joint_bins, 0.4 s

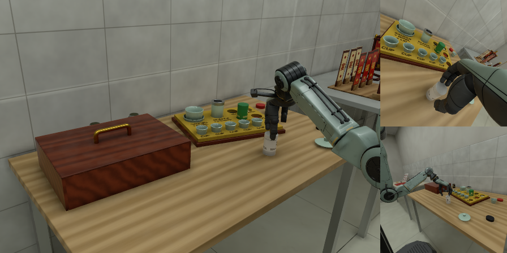R joints 13 -10 127 -25 -86 33, 455 -161 101, 0 -6 -100, 62 -78 5, 52, tips 19 20 149, 31 91 149, 8 92 150, -14 48 79. Torso joints 697. Base. Camera -96 771 555, 66 -64 -40, -69 -72 3

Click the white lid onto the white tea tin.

124 122 124 126 135 135 115 128 128 128 128 128 128 128 128 128 128 128 128 128 128 128 128
